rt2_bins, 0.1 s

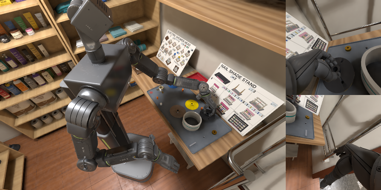R 382 -200 138, 0 0 -100, 100 0 0, 81, tips 13 -10 103, 18 89 104, 3 90 105, -11 90 102, -24 88 86. L 599 212 52, -11 -30 -95, -94 33 0, 21, tips 13 -22 105, 20 -55 105, 6 -56 106, -8 -35 48, -18 -34 44. Base. Camera 399 -407 925, -26 60 -75, 96 27 -11

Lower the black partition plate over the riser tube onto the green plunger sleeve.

0 128 128 128 128 128 128 0 128 128 128 128 128 128 128 128 128 128 128 128 128 128 128 115 144 137 128 128 141 234 128 128 128 128 128 128 128 128 128 128 127 127 128 127 127 128 128 128
